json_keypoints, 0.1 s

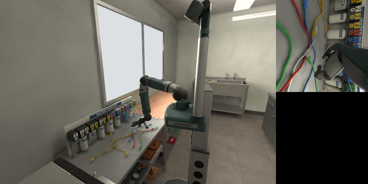R 506 -171 55, 26 -61 -75, 92 39 0, 16, tips 17 25 106, 17 68 108, 6 43 74. Base. Camera -1 1002 768, 36 -90 -25, -93 -37 -4
{"arm": {"points": [475.5, -97.4, 144.6, 489.7, -177.5, 54.7, 522.8, -163.7, 54.7], "thumb": [17.3, 24.9, 106.5], "index": [17.0, 68.4, 107.9], "middle": [6.3, 43.2, 74.0]}, "base": [0.0, 0.0, 0.000]}

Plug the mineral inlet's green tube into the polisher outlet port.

{"arm": {"points": [474.6, -99.4, 127.3, 490.0, -181.0, 38.8, 523.1, -166.8, 38.8], "thumb": [17.2, 24.6, 107.0], "index": [17.0, 68.2, 107.9], "middle": [6.3, 43.2, 73.9]}}
